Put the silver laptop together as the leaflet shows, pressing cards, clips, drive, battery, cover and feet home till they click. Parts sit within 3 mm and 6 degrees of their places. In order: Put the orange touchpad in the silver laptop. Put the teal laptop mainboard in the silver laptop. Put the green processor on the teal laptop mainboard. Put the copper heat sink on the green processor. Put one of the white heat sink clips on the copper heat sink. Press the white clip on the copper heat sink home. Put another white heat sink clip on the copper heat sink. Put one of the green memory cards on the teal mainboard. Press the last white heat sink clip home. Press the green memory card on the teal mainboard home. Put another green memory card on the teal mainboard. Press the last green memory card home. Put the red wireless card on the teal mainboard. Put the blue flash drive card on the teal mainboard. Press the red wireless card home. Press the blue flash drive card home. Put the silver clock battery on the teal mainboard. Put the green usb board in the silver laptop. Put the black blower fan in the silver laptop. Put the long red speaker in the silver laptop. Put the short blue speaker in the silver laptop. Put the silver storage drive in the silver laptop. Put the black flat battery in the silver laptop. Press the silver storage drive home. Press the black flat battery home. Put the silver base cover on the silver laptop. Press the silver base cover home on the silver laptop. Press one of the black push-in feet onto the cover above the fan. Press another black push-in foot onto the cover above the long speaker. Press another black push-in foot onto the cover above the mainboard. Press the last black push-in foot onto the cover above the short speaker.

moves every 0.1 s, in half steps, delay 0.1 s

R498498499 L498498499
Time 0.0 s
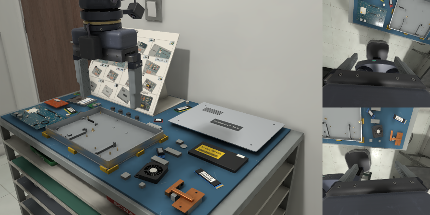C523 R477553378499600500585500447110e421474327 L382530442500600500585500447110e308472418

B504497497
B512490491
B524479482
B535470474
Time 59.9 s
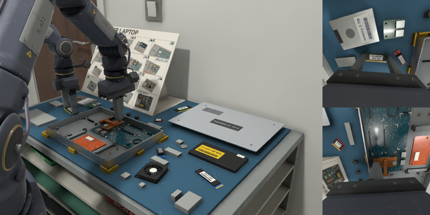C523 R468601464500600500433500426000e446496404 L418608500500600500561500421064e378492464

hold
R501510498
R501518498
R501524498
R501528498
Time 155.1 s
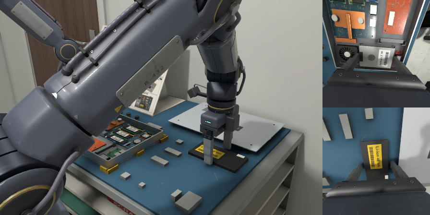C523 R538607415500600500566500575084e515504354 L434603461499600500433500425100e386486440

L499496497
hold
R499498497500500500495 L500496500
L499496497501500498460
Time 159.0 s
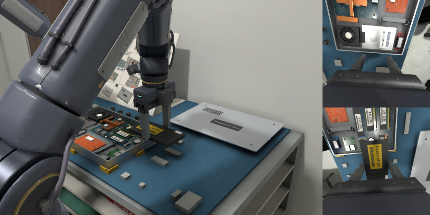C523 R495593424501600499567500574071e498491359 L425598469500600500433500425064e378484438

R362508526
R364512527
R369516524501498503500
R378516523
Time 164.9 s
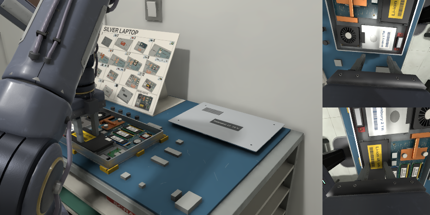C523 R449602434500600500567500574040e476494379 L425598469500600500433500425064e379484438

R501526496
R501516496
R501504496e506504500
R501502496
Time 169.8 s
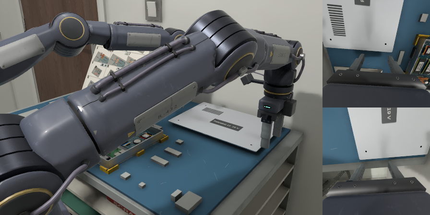C523 R574602421500600499567500574069e523526363 L512601476500600500433500425070e442531441

R495518496 L498518499
R497512497 L496512499
R498506499 L496506499
L496502499
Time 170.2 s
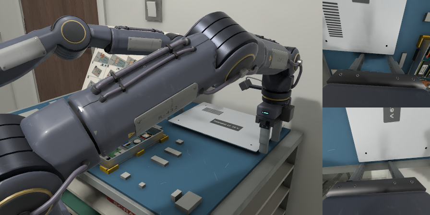C523 R574605421501600499567500574069e523526363 L512605476500600500433500425070e443533441

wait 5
R496498499
hold
hold
R496496499
hold
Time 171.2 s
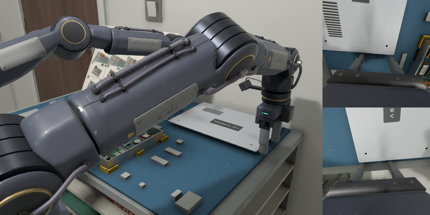C523 R573605421501600499567500574069e523527363 L512605476500600500433500425070e443533441

R496498499 L497498497
R493500502 L500498494
R490500505 L505498491
R484498510 L510498487
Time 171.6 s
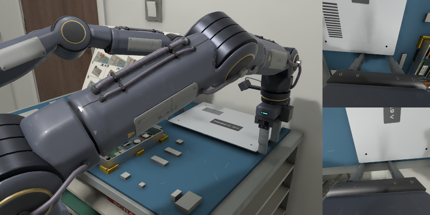C523 R573605421501600499567500574069e523526363 L512605476500600500433500425070e443533441

R481498513 L513498485
L512498483
R479496514
R479490514 L510490482
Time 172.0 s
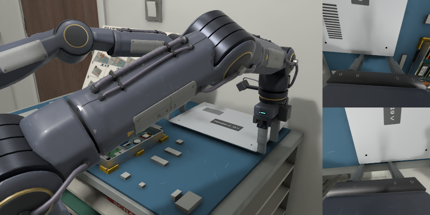C523 R573605422502600498567500574069e522526364 L513605475498600501433500425070e445535439

R479480514 L512480483
R481466515 L512464483
R479454514 L510454482
R476450511 L507448479
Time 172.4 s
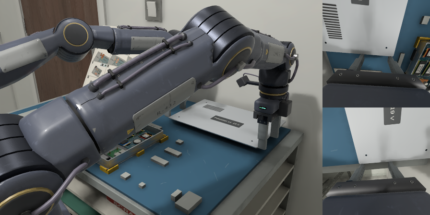C523 R573601421503600497567500574069e522524364 L513601475497600502433499425070e445534438

R469452505 L502452473
R455466488 L488464457
R440480471 L473478439
R423492451 L454488419
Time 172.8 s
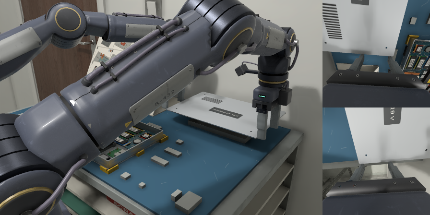C523 R569593418503600497567500574069e520517360 L510593472497600502433499426070e442525439

R412496439 L443492407
R402496432 L433494399
R397496432e475434427 L429494400
R392496435 L424496403e435430488
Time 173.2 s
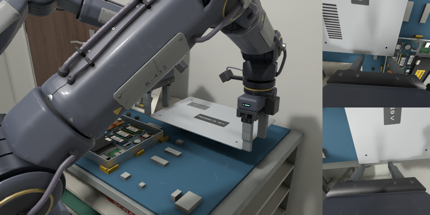C523 R555593403503600498567500574069e516501346 L496593457497600502433500425070e429505438

R389498438 L420496408
R384498449 L416496419
R378498460 L411494430
R371496478 L403494449
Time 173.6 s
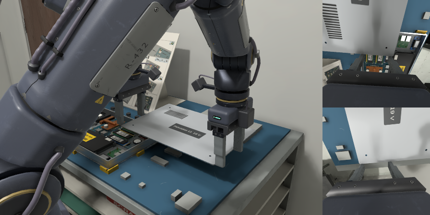C523 R536593389503600497567500574069e509489333 L476593442497600502433500425070e415491435

R366496498 L399494468
R363496522 L395496493
R370496541506500506500 L402496511
R371498556 L406496527
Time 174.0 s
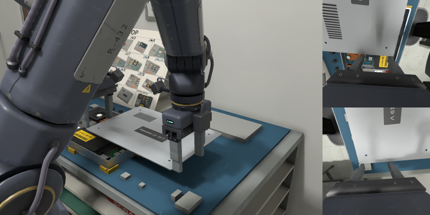C523 R513593387503600497567500574069e500482330 L453593441497600502433500425070e399483432

R379498567 L411496537
R382496576 L414496547
R385496581 L419496552
R396496579 L430496549
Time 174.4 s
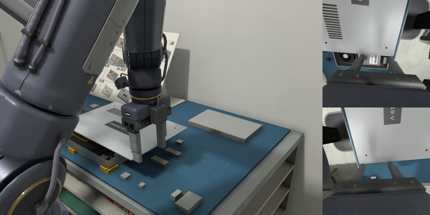C523 R492593398503600496567501574070e497482340 L432593452498600502433500425070e383479431

R410496573 L443498541
R432494558 L464498529
R452494540 L484498510
R469494526 L502498494
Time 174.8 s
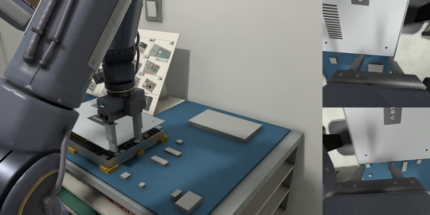C523 R479593408503600496567501574070e493484352 L419592462498600502433500426070e374479430

L510498488
hold
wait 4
R483504516 L516508484
R484512516 L517518486
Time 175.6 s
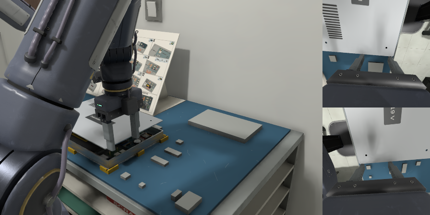C523 R478593409503600496567501574070e492484353 L418592463497600502433500425070e373479430

R484520516 L517524486495498494500
R484522516 L517526486
R483522516 L516526484
R483518516 L516524484
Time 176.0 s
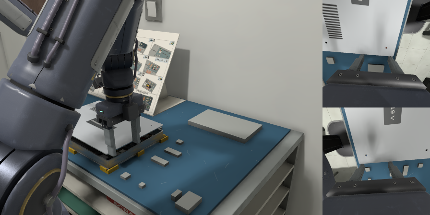C523 R478598410503600496567501574070e493486356 L418597463497600502433500425070e376480433

R483512516 L516516484
R483504516 L516510484
R483498516
hold
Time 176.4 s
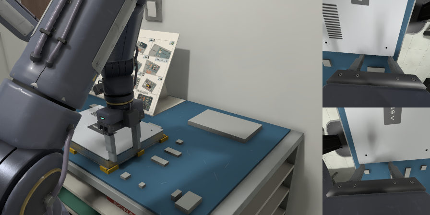C523 R478601410503600496567501574070e493487359 L418601463497600502434500425070e378482435

R483498514506500506500
hold
L515500486
R489496507 L509498492
R496496501 L501498498
R501494498 L497496501
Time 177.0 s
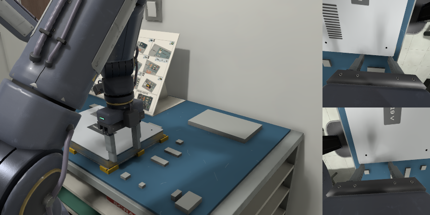C523 R478601410502600497567500574070e493487358 L418601463498600502434500425070e377482435

R504494495 L492494504
R504492493 L493490502
R504490501 L504486501
R506488535 L537486508
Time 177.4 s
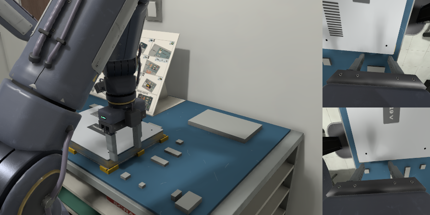C523 R479600409501600499567500574069e494486356 L418600464500600500434500425070e376482435

R508490569 L569492515
R508498580 L578498518
R506504567 L565504514
R503510537 L538508506
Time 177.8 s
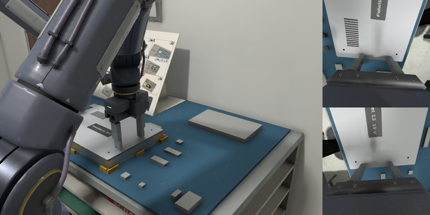C523 R481599422500600499567501574069e495490362 L430599467500600500434499425070e382484438

R500512513 L515512500
L501508498501500498500
hold
hold
